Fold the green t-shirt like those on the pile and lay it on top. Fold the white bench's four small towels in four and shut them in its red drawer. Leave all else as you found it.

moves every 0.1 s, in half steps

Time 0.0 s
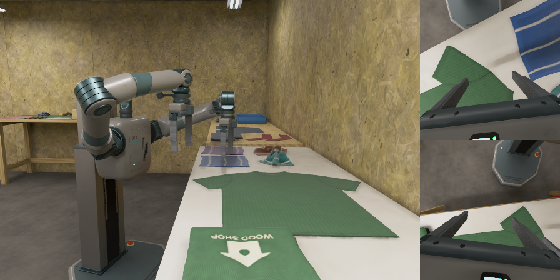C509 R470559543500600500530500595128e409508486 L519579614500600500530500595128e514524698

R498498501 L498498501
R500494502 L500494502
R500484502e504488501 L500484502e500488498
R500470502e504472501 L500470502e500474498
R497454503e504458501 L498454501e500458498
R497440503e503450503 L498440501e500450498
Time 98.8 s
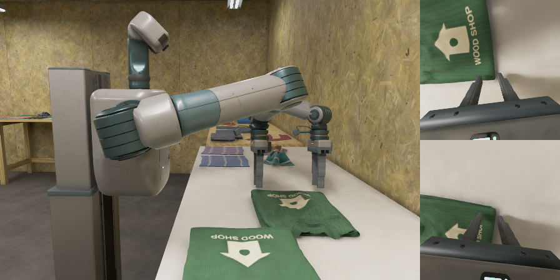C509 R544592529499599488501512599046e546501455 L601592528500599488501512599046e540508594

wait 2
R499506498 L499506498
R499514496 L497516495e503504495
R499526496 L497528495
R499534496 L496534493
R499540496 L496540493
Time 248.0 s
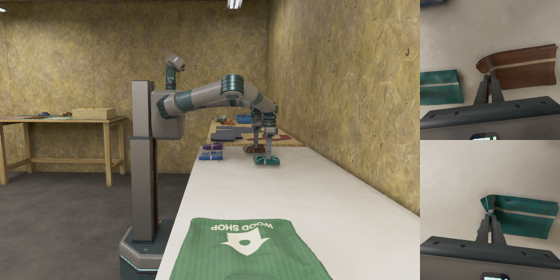C509 R578594657499600495509505599008e522498601 L572594739500600495502505600008e543519820

R501450544477500502500 L499450545477500500500
R502456548479500501500 L500456548479500501500
R501470535485500500500 L500470535485500500500
hold
R499494504
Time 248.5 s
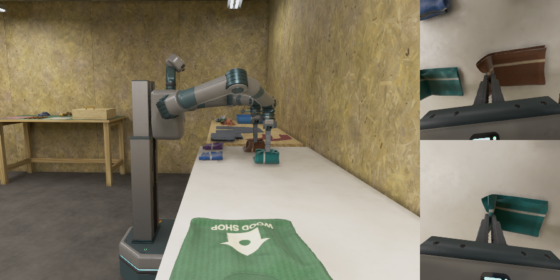C509 R578587664499599484509516598007e527491613 L573587746500599484502516599008e537518834

hold
hold
hold
L498498501
R497492512496500501500 L497492512496500501500
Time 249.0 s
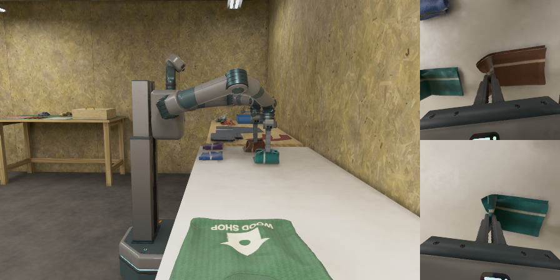C509 R578587664499599484509516598007e527491613 L573587746500599484502516599008e537518834

R499484529489500501500 L499482529489500501500
R502476548483498502500e532478578 L500476548481500501500
R503474563479498501500 L500474560479500501500
R504478567477500502500 L500480566477500500500
R504484565477500502500 L500484566477500500500
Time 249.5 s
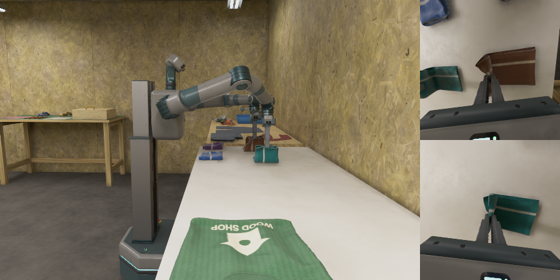C509 R579583675497596472508529595007e533487627 L573583756499596471502529596008e529520846

R503492563477500502500 L500492564477500500500
R503498563479500501500 L501498562479500501500
R503504563479500501500 L499506562479500501500
R503510561479500501500 L500510560479500501500e447528557
R502518558479500501500 L500518558479500501500e451528549
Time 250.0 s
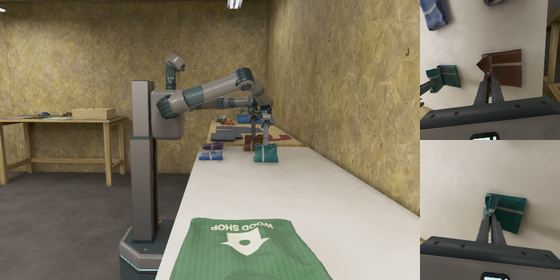C509 R580583688496590457508543590007e539488649 L573583770499590457502543590008e517527860

R503524554479500501500 L501522554479500501500
R502530550479500501500e518538608 L500528549479500501500
R501534544477500502500 L499532545478500499500
R500538539477498500500 L498538541478500499500
R500542535479498501500 L499544537479498501500
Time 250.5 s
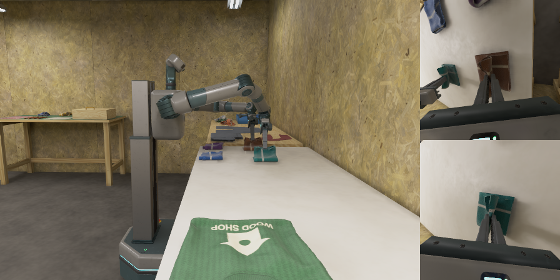C509 R580590699495582443507557582007e542495671 L573591780499582443502557582008e506533869

R501546529479500501500 L499546529479498501500
R500548523479500501500 L500548523479500501500
R500542516481500501500 L499540514482500500500
L500524508
hold
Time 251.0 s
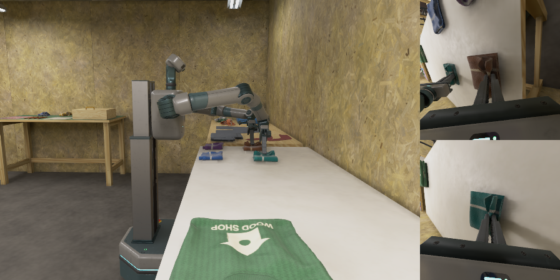C509 R581599703494574433506567574007e543507685 L573599785499574433501567574008e501541872

hold
hold
hold
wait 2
R497500497 L497498497
R497500495 L495498495
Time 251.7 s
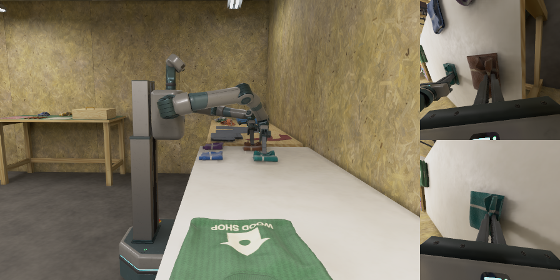C509 R581599703494574433506567574007e543507686 L573599785499574433501567574008e501541873

hold
hold
hold
R497496495500500500507 L499494496500500500507
R498492493500500500515 L498492493500500500515
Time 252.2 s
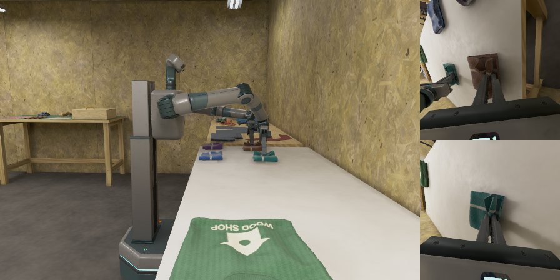C509 R581599703494574433506567574014e543507685 L573599784499574433501567574015e501541873

R498490491 L498488491
R498490493502500500500 L497490495
R499492512508500500500 L499492514508500500500
R501494535515500498500 L499494537516500500500
R503494552521500497500 L501494554521500499500
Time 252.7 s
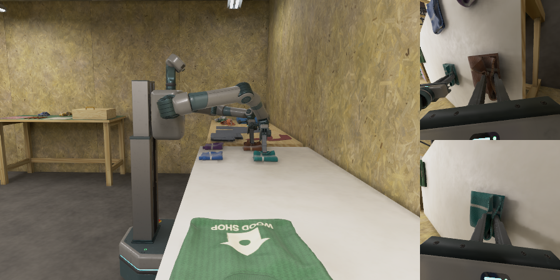C509 R581598704494577436506564576022e543506684 L573598786499577436501564577023e501539873

R505494561523500498500 L501494560523500500500
R505494561523500498500 L501494562525500500500e499474504
R504492559523500498500 L500492558525500498500e501472502
R500482539525498498500 L500482539525500498500
R498470518525498498504 L500468518525500498504
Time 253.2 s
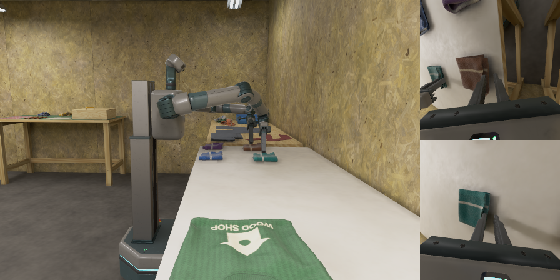C509 R582596717496586450507551586022e543504684 L573597798499586450501550586023e500534874

R496454499530496497500e499452432 L500452500529502499500
R494444492533494498503 L500442492533502500505
R494436492538492497500 L502436490537500499500
R492436492538492497500 L502434492537500499500
R491444494533494498500 L502444492533500498500
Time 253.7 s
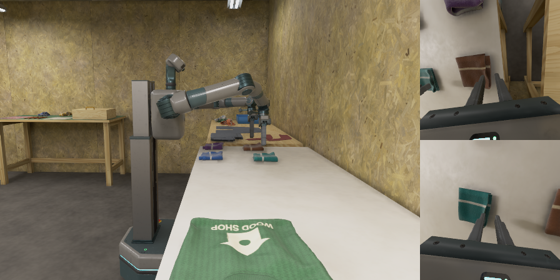C509 R581586716499596472503528596029e542493665 L574585798499596472502528596029e507525869

R493454494525496498500 L501456496525500498500
L499474498
R498486500 L498486500506500500500
L498494500
hold
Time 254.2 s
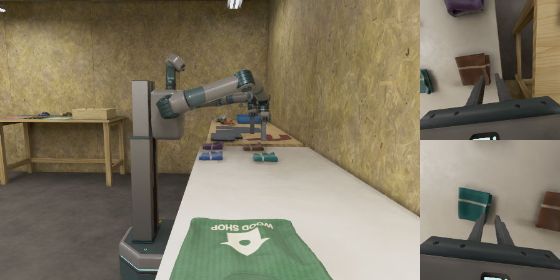C509 R581580716500598482502518598029e540490656 L574580798500598482502518598029e511521866

hold
hold
hold
hold
B495500500
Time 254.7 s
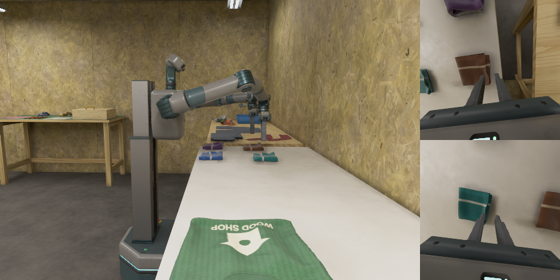C509 R581580716500598482502518598029e540490656 L574580797500598482502518598029e511521866

B487500500
B478500501
B470500501
B461500500
B454500500
